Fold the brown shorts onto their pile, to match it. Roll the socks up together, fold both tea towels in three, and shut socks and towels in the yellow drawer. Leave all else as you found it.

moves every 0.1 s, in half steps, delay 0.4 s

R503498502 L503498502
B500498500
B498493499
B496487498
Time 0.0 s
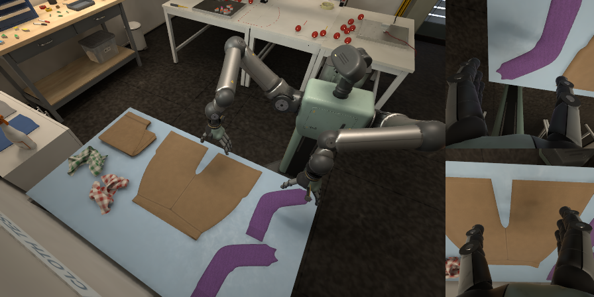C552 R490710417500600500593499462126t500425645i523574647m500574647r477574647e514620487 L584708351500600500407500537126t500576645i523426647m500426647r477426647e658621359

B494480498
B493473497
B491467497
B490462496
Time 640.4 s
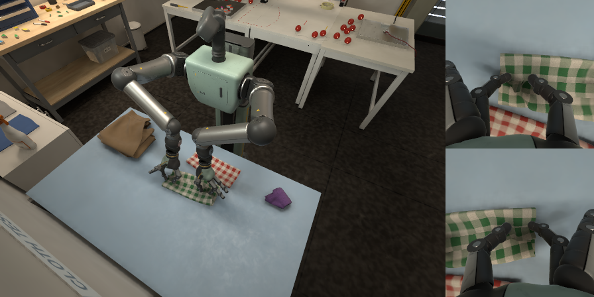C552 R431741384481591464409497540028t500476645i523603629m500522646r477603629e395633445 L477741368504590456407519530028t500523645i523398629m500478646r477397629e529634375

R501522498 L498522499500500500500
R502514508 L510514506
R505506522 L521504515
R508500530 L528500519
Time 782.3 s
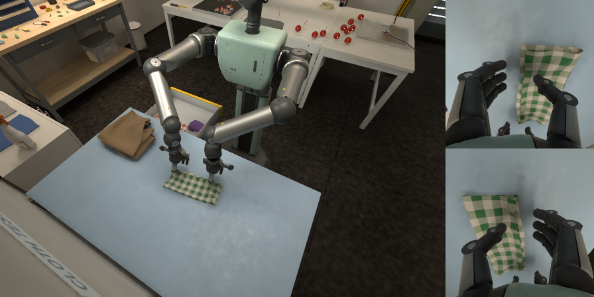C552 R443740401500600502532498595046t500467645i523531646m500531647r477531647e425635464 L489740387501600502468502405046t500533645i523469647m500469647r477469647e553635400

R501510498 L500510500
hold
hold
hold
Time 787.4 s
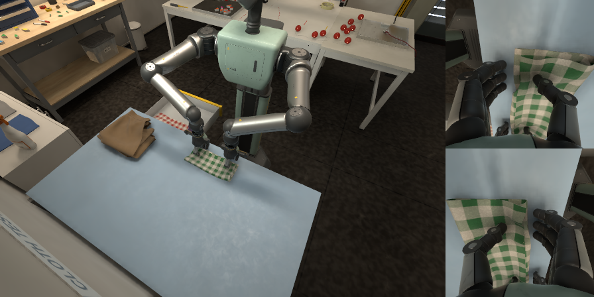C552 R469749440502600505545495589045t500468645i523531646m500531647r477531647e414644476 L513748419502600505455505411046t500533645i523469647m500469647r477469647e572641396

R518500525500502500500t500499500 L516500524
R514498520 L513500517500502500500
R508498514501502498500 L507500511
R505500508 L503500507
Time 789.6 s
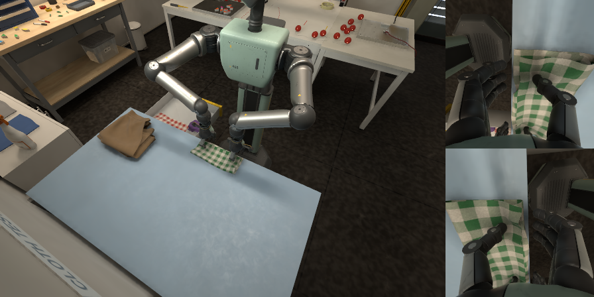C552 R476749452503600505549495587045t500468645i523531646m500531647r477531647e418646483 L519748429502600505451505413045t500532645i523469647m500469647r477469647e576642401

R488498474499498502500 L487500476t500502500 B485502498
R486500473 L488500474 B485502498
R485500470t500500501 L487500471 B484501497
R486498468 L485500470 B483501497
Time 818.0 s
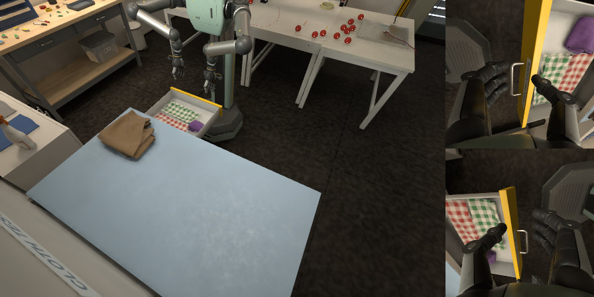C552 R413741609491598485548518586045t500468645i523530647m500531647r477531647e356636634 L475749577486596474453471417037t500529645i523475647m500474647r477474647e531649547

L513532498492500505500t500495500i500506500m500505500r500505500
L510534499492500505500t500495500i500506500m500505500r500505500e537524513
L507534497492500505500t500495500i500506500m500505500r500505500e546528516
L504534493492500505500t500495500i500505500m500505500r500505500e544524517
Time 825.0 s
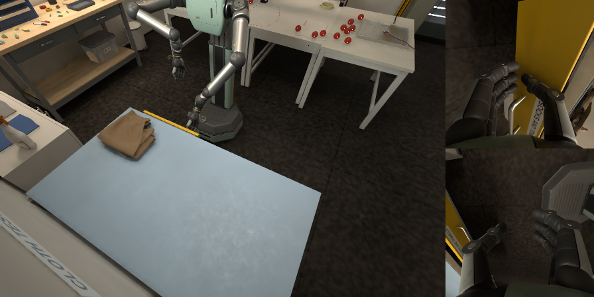C552 R413740609491598485548518586045t500468645i523530647m500531647r477531647e356636633 L440777497464567435468426441003t500512645i523491646m500491647r477491647e520674556

L498498496
hold
hold
hold
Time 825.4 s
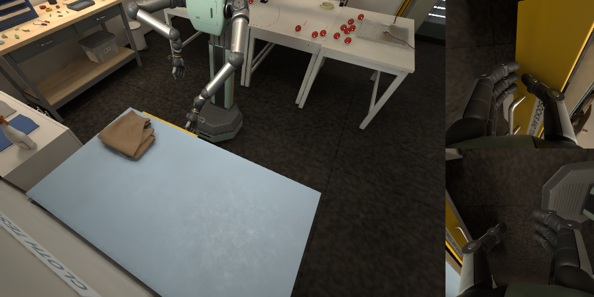C552 R413740609491598485548518586045t500468645i523530647m500531647r477531647e356636633 L438777494464567435468426441003t500512645i523491646m500491647r477491647e518674556

L498498496
L495498492500502500500t500503501
L495498490
L495498490
L493498491
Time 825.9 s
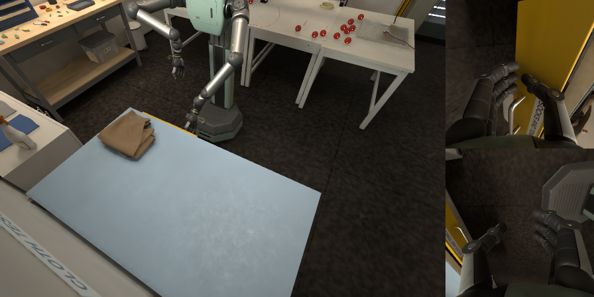C552 R413740609491598485548518586045t500468645i523530647m500531647r477531647e356636633 L438777494464567435468426441003t500511645i523491646m500491647r477491647e518675556

L493498491
L493498491
L493498491
L495498492
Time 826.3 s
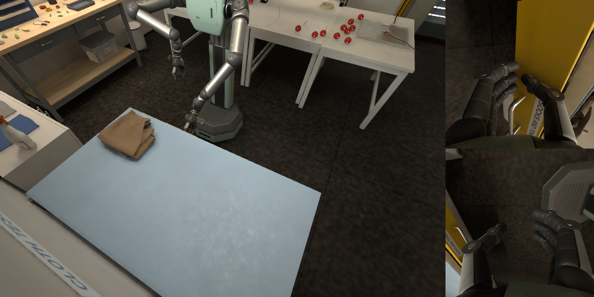C552 R413740609491598485548518586045t500468645i523530647m500531647r477531647e356636633 L437777491464567435468426441003t500511645i523491646m500491647r477491647e516675556

L496498491
L495498492
L495498492
L497498493
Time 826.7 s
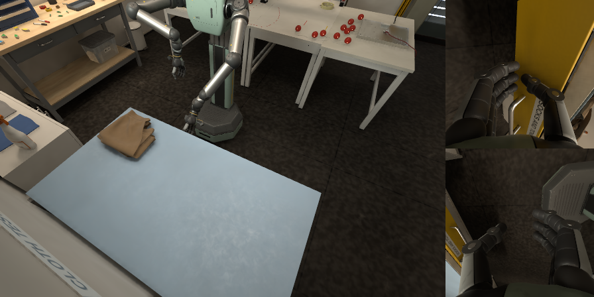C552 R413740609491598485548518586045t500468645i523530647m500531647r477531647e356636633 L436777489464567435468426441003t500511645i523491646m500491647r477491647e514675557

L498498496t500503502
L498498496
L497498493
L497498493
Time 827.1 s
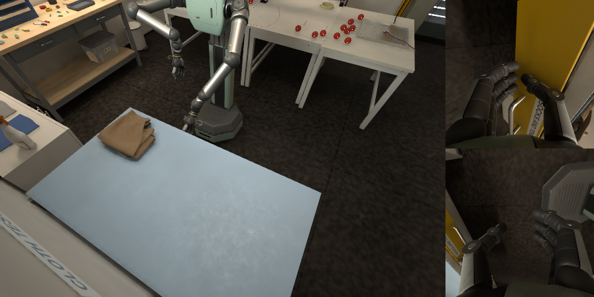C552 R413740609491598485548518586045t500468645i523530647m500531647r477531647e356636633 L435777487464567435468426441003t500511645i523491646m500491647r477491647e513676557

L496500495
L497500493
L495500492
L502498501t500507502
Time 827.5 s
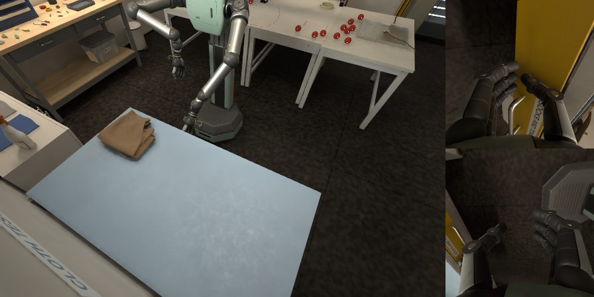C552 R413740609491598485548518586045t500468645i523530647m500531647r477531647e356636633 L434777486464567435468426441001t500509645i523491646m500491647r477491647e512676558

hold
Lt500508502
L500498500
hold
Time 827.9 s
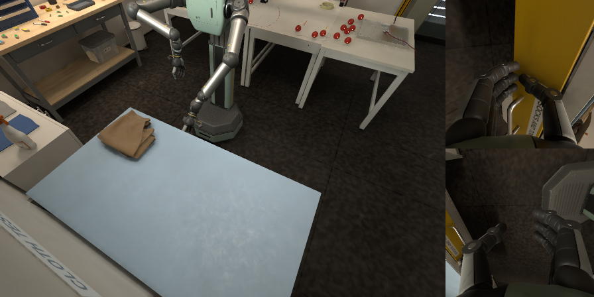C552 R413740609491598485548518586045t500468645i523530647m500531647r477531647e356636633 L434777486464567435468426441000t500508644i523491646m500491647r477491647e511676558

Lt500507503
L500496500t500509503i500498501m500498500r500498500
L505496510t500514502i500495500m500495500r500495500
L513494522501500498500t500519502i500491500m500491500r500491500
L522494537t500521500i500489500m500489500r500489500
L528494550501500498500t500512499i500488500m500488500r500488500
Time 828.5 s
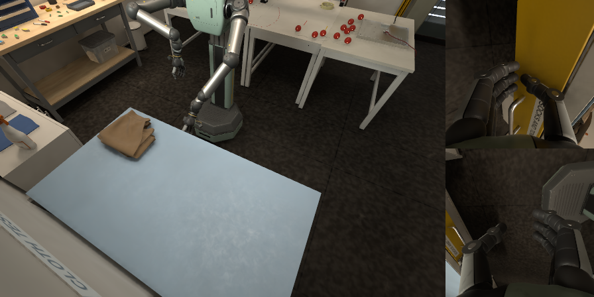C552 R413740609491598485548518586045t500468645i523530647m500531647r477531647e356636633 L434777486464567435468426441002t500510644i523491646m500491647r477491647e511676558

L531494554504498498500i500488500m500488500r500488500
L528492550t500505499i500488500m500488500r500488500
L528492550504500498500t500507499i500488500m500488500r500488500
L528492550505500496500t500509500i500488500m500488500r500488500
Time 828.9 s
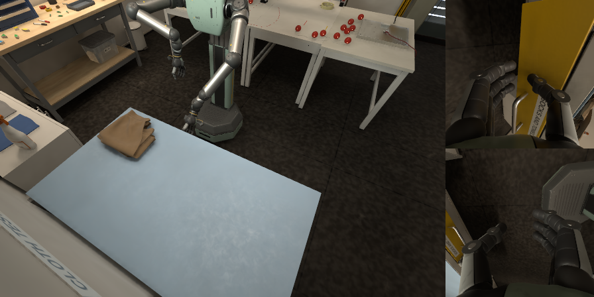C552 R413741609491598485548517586045t500468645i523530647m500531647r477531647e356636633 L438776494465568436467427441033t500530646i523480646m500480647r477480647e519674556

L527488549507500497500t500511500i500488500m500488500r500488500
L526488550507500497500t500512500i500488500m500488500r500488500
L527486549504500498500t500513500i500488500m500488500r500488500
L528486550504500498500t500513500i500488500m500488500r500488500
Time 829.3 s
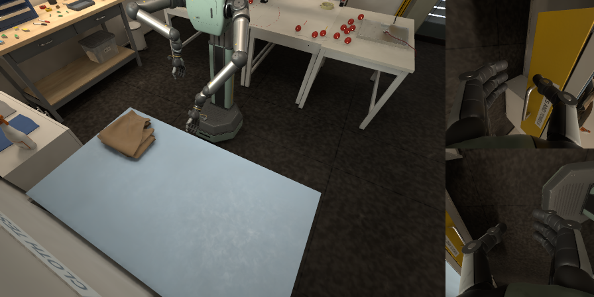C552 R413740609491598485548517586045t500468645i523530647m500531647r477531647e356636633 L444775504467571438466429438053t500536645i523466647m500466647r477466647e527671554

L527486549507500497500t500513500i500488500m500488500r500488500e525486497
L525484548507500497500t500513500i500488500m500488500r500488500
L527482549505500496500t500514500i500488500m500488500r500488500
L528482550505500496500t500512500i500488500m500488500r500489500
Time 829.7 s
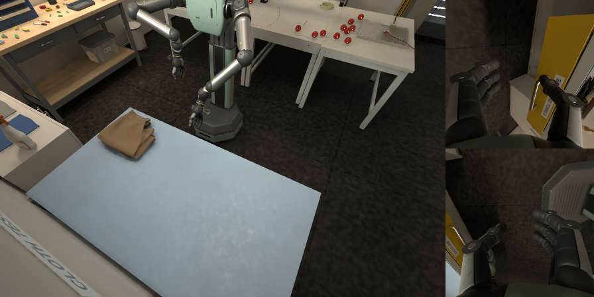C552 R413741609491598485548517586045t500468645i523530647m500531647r477531647e356636633 L449773514468573440465432436077t500548645i523453647m500453647r477453647e535669553

L527482549507500497500t500512499i500489499m500489499r500489499
L527480549507500497500t500512499i500489499m500491499r500489499
L527480549504500498500t500508500i500493500m500493500
L525480548504500498500t500505500r500496500
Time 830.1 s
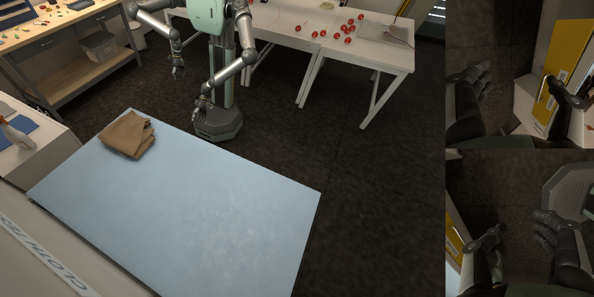C552 R413741609491598485548517586045t500468645i523530647m500531647r477531647e356636633 L455769524470577443463436433106t500563646i523439647m500439647r477439647e541666553

L519484537504500498500m500498500
L512486526504500498500
L508492514
hold
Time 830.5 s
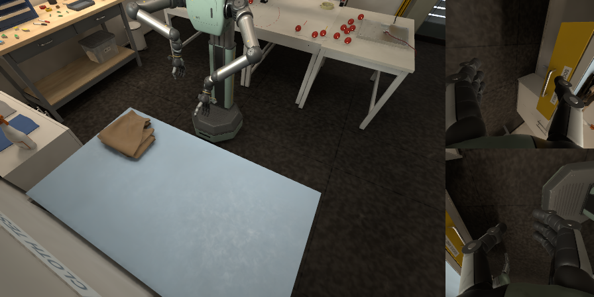C552 R413740609491598485548517586045t500468645i523530647m500531647r477531647e356636633 L462765536471580447462440430126t500575645i523426646m500426647r477426646e548665554

hold
hold
hold
hold
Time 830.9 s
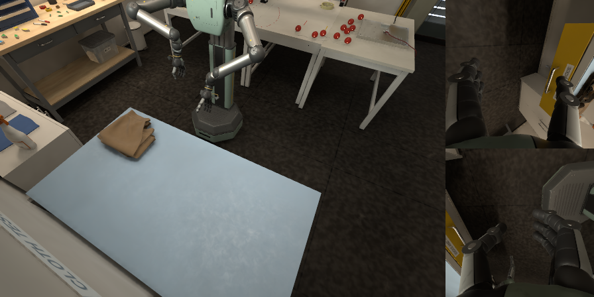C552 R413740609491598485548517586045t500468645i523530647m500531647r477531647e356636633 L463763539472581448461441429126t500576645i523426647m500426647r477426646e550664555

hold
hold
hold
hold
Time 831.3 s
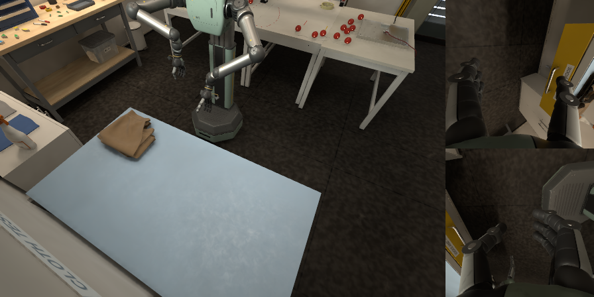C552 R413740609491598485548517586045t500468645i523530647m500531647r477531647e356636633 L463763539472581448461441429126t500576645i523426647m500426647r477426646e550664555

hold
hold
hold
hold
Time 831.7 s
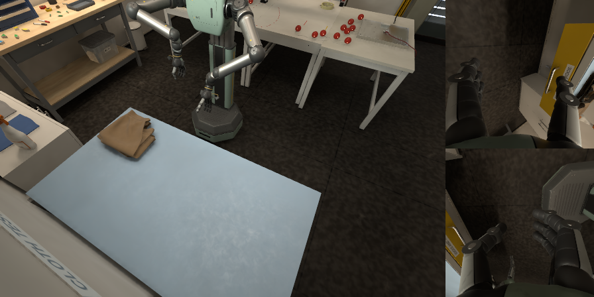C552 R413740609491598485548517586045t500468645i523530647m500531647r477531647e356636633 L463763539472581448461441429126t500576645i523426647m500426647r477426646e550664555

done
